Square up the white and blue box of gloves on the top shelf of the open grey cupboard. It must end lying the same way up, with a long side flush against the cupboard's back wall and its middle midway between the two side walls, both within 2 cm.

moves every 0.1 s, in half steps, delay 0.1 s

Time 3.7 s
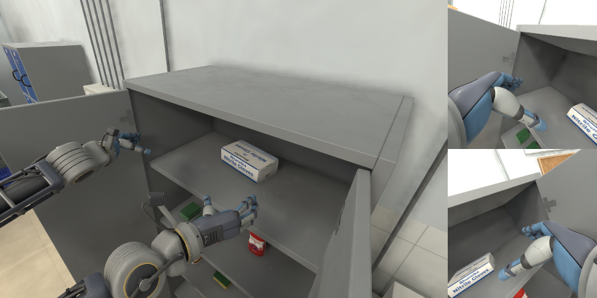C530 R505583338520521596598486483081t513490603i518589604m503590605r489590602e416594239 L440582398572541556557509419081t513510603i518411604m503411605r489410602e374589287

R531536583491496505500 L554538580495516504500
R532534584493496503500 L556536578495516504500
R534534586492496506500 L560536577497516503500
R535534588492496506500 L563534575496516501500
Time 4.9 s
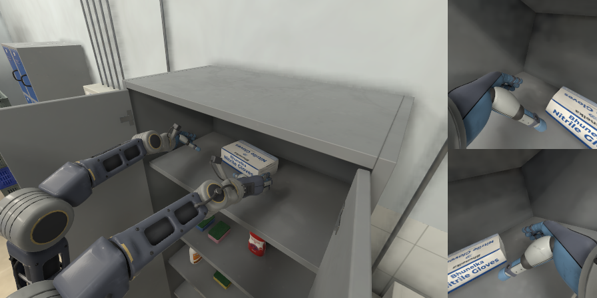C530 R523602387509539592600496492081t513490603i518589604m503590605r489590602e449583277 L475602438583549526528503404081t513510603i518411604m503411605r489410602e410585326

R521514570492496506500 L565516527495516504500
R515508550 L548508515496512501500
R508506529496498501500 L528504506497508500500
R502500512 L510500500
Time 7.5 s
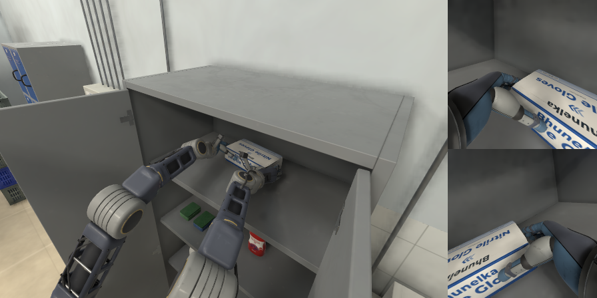C530 R542619422499536593600500501081t512489603i518589604m503590605r489590602e494601299 L512619450584551519522500402081t512511603i518411604m503411605r489410602e439600343

R570496536503484497500 L557498516502484499500
R555496533 L548498521
R537496527 L536498525t502499501
R520496522 L520496525502498499500
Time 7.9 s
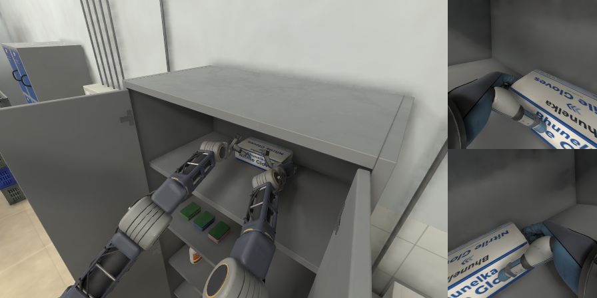C530 R557619430489534593599500512081t512489603i518589604m503590605r489590602e507616307 L524619454582551528532500405081t512511603i518411604m503411605r489410602e453611346

R511498514500500500500 L513498516
R503498507 Lt502498501
hold
R499498498 L499498498
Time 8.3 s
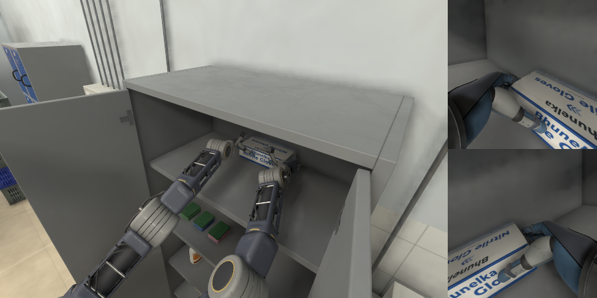C530 R561619433489535593599500512081t512487602i518589604m503590605r489590602e509622313 L528619457582550528533500405081t512512603i518411604m503411605r489410602e455617351

Rt501503501
R497498493 L493498498t503497501
R495498475t501504501 L475496492
R492494452 L453494484
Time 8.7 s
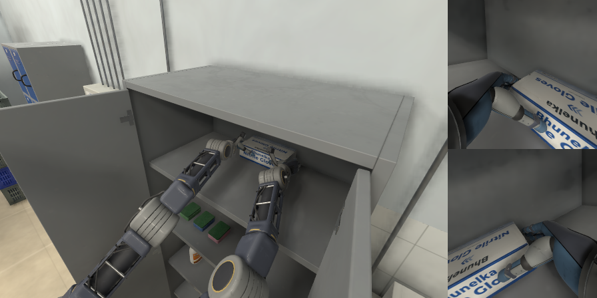C530 R561619433489535593599500512081t513489603i518589604m503590605r489590602e509622312 L527619457582550528533500405081t513511603i518411604m503411605r489410602e455616351

R484490426t500501500 L430492471t500499500
R477488408t500499500e481432407 L416490463t499502500
R472484402t500498500e469432404 L408484453t498502499
R465480402e455434410 L407480449
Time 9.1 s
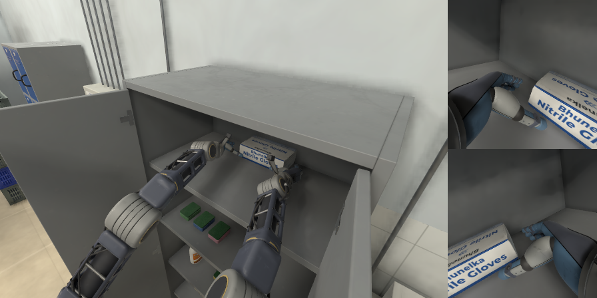C530 R558618417489534593599500512081t513490603i518589604m503590605r489590602e507610297 L512618452582550529533500406081t514510603i518411604m503411605r489410602e447604342

R457472406e445438416 L411474444
R455470410e440448423 L419468442
R453468420e443458430 L431466440
R456470436 L444468447
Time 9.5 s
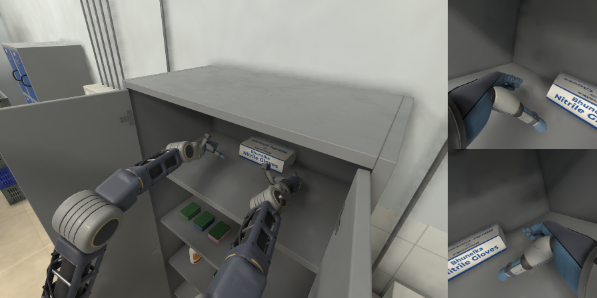C530 R550612397489534593599500512081t513489603i518589604m503590605r489590602e495596279 L495612440582550529533500406081t513511603i518411604m503411605r489410602e430591329

R468476457 L461474462
R480484475 L477484478
R490492488 L488492489
hold
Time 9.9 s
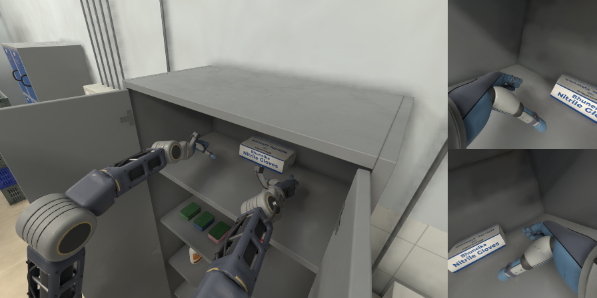C530 R544608389489535593599500512081t513489603i518589604m503590605r489590602e487591270 L488608433582550529533500406081t513511603i518411604m503411605r489410602e421587322

hold
R499498498
hold
hold
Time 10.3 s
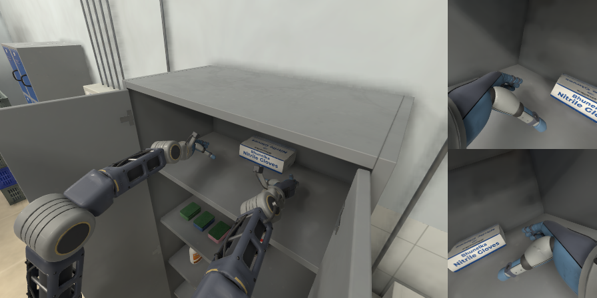C530 R544608389489535593599500512081t513489603i518589604m503590605r489590602e487591269 L487608433582550529533500406081t513511603i518411604m503411605r489410602e420586322

hold
hold
hold
hold
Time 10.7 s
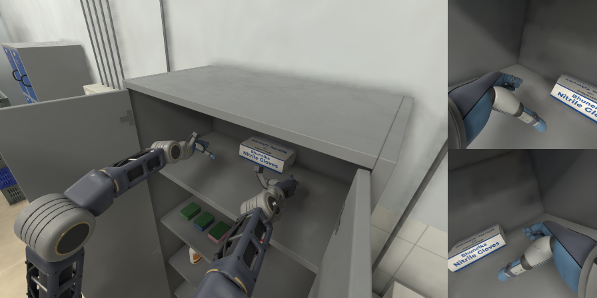C530 R544608389489535593599500512081t513489603i518589604m503590605r489590602e487591269 L488608433582550529533500406081t513511603i518411604m503411605r489410602e420586322

done
